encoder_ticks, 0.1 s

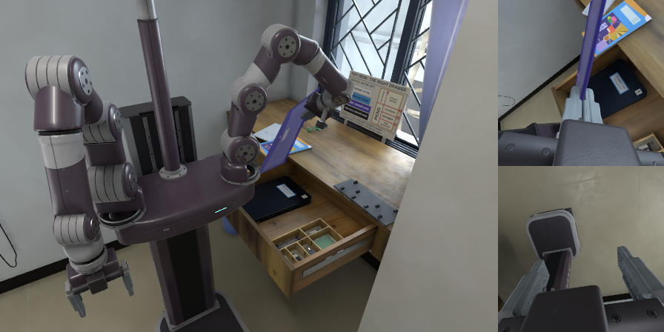R joints 24 -6 32 133 0 19 -24, 255 -276 1065, 1 0 -100, 0 -100 0, 94. L joints 78 11 11 111 128 -70 -98, -37 532 1234, -75 3 -66, 51 66 -55, 5. Torso joints 824. Base. Camera 792 -205 1696, -73 43 -54, 51 86 -1
2323,1983,2417,3565,2047,2268,1774,94,2935,2173,2171,3308,3499,1255,934,5,824,0,0,2048

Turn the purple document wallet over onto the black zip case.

2323,1984,2417,3565,2047,2268,1773,94,2912,2224,2221,3351,3446,1288,846,0,824,0,0,2048
